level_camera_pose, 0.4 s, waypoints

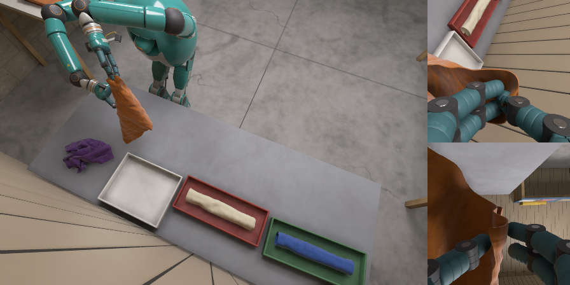R -388 886 612, 91 28 -32, 33 2 94, 14, tips 0 -16 145, 12 15 146, -12 16 146. L -348 638 547, 35 54 -76, 8 -83 -55, 0, tips 0 6 146, 12 -3 147, -12 -3 148. Base. Camera 1116, 2 91 42, 100 -2 0
R403721403591528468533502594014t500500500i500500500m500500500 L413659387535554424508417445000t500500500i500500500m500500500 B500500500

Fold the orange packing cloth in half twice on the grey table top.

R403721403591528468533502594010t500503500i500497499m500497500 Lt500485493i500512494m500513494
